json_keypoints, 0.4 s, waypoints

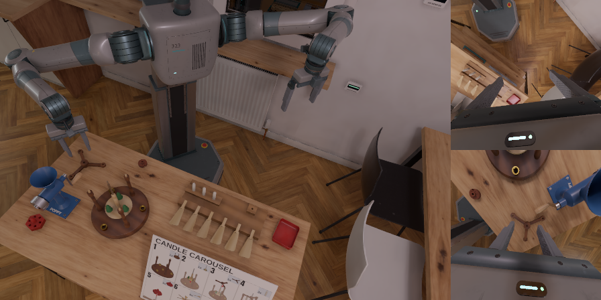R 226 -530 172, 0 0 -100, 4 -100 0, 62. L 499 317 406, 0 0 -100, 0 100 0, 128. Base. Camera 1081 -379 1185, -50 33 -80, 44 89 10
{"right": {"points": [226.0, -530.6, 292.4, 224.6, -489.2, 172.5, 227.8, -571.5, 172.3]}, "left": {"points": [499.3, 317.2, 525.7, 498.9, 391.0, 405.6, 498.9, 243.0, 405.8]}, "base": [0.0, 0.0, 0.000]}

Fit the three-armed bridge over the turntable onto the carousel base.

{"right": {"points": [180.3, -544.4, 198.9, 176.5, -503.1, 79.0, 184.0, -585.1, 78.8]}, "left": {"points": [499.5, 317.3, 525.5, 499.3, 391.1, 405.4, 499.2, 243.1, 405.6]}, "base": [-0.1, 0.1, 0.000]}
